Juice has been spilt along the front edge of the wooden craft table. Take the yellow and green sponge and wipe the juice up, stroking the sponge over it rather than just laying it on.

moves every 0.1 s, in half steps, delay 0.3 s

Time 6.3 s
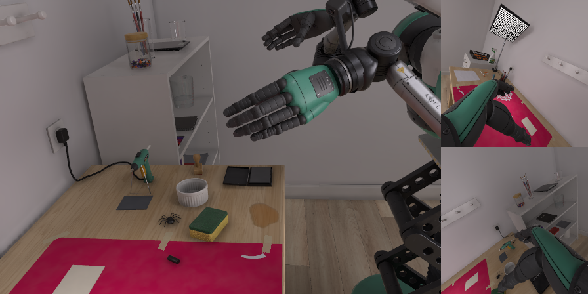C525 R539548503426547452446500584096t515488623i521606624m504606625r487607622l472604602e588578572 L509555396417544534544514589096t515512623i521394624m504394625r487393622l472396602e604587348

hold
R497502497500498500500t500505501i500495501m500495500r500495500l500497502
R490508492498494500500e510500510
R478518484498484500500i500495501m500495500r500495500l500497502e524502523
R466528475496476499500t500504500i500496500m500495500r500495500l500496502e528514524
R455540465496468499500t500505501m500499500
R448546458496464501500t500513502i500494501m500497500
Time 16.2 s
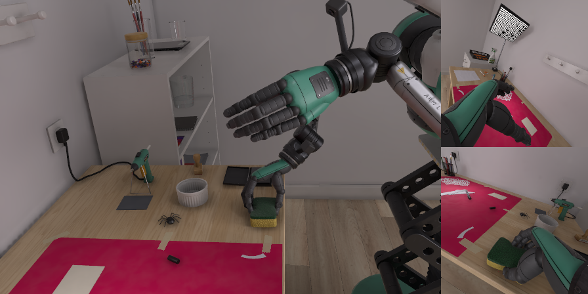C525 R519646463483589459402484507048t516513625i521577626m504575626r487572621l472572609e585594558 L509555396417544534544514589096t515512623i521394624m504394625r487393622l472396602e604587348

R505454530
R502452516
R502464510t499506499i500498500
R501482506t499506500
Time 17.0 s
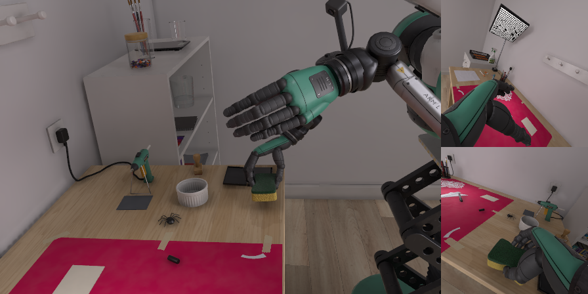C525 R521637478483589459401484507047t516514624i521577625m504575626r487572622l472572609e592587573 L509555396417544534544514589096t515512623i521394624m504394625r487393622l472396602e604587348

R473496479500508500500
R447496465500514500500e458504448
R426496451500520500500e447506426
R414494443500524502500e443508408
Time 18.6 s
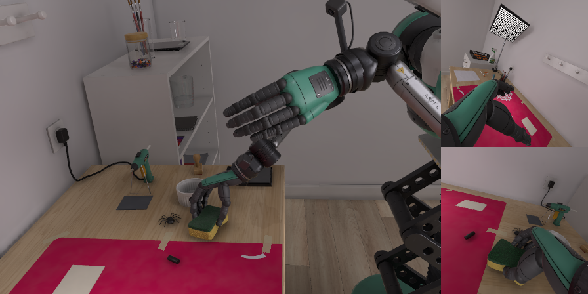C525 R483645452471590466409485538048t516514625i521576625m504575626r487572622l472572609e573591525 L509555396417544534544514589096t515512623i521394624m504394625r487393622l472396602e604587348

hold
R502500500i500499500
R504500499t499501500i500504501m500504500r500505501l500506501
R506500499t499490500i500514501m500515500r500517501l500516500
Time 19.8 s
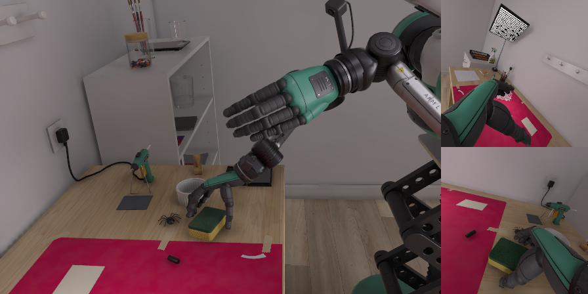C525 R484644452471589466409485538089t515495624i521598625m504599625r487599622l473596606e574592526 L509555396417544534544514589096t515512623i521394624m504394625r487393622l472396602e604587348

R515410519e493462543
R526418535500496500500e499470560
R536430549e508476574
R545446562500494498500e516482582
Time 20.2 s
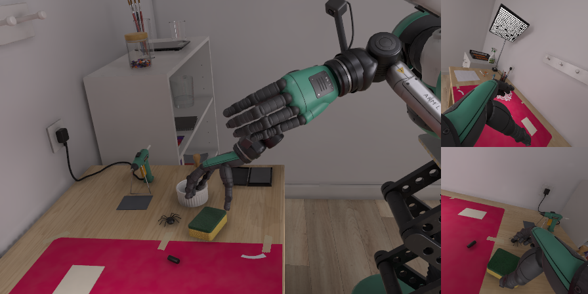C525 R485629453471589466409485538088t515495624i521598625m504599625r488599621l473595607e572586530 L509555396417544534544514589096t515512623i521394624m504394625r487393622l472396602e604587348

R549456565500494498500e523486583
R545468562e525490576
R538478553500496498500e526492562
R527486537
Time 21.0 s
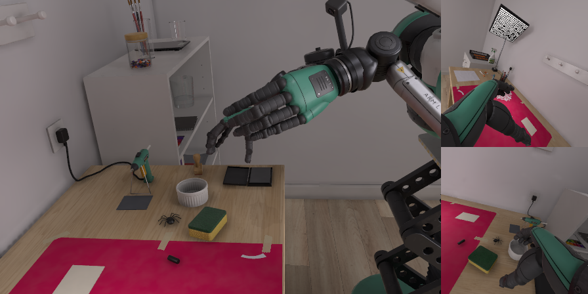C525 R500611474473589464407485534088t515495624i521598625m504599625r488599621l473595607e578579558 L509555396417544534544514589096t515512623i521394624m504394625r487393622l472396602e604587348

hold
hold
hold
hold
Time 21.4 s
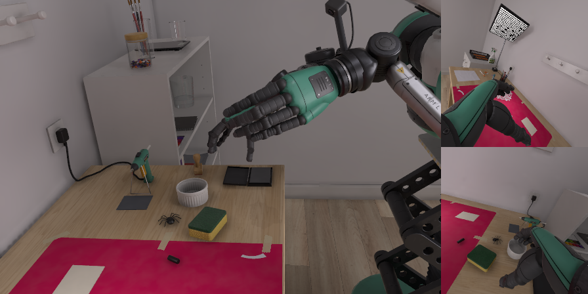C525 R501611474473589464407485533088t515495624i521598625m504599625r488599621l473595607e579579559 L509555396417544534544514589096t515512623i521394624m504394625r487393622l472396602e604587348

hold
hold
hold
hold
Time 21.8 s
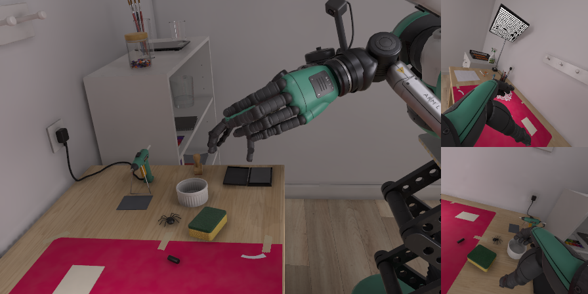C525 R501611474473589464407485533088t515495624i521598625m504599625r488599621l473595607e579579559 L509555396417544534544514589096t515512623i521394624m504394625r487393622l472396602e604587348

hold
hold
hold
hold
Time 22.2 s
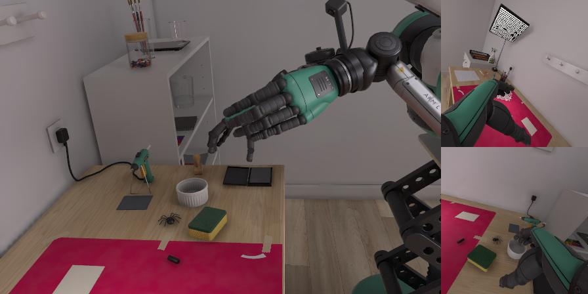C525 R501611474473589464407485533088t515495624i521598625m504599625r488599621l473595607e579579559 L509555396417544534544514589096t515512623i521394624m504394625r487393622l472396602e604587348

hold
hold
hold
hold
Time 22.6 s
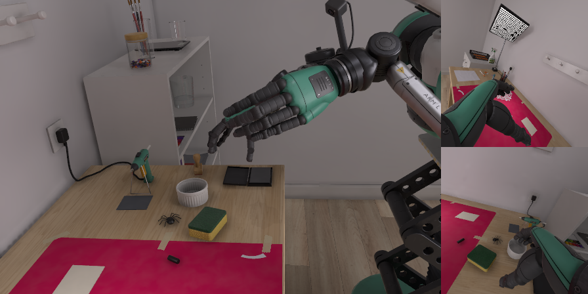C525 R501611474473589464407485533088t515495624i521598625m504599625r488599621l473595607e579579559 L509555396417544534544514589096t515512623i521394624m504394625r487393622l472396602e604587348

hold
hold
hold
hold
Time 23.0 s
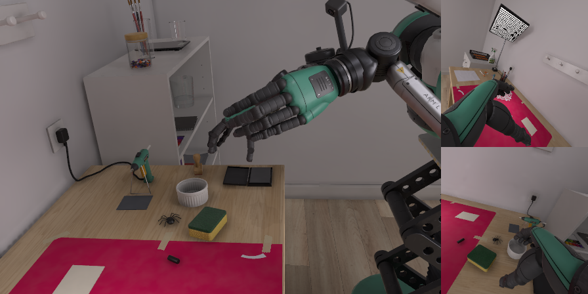C525 R501611474473589464407485533088t515495624i521598625m504599625r488599621l473595607e579579559 L509555396417544534544514589096t515512623i521394624m504394625r487393622l472396602e604587348

done
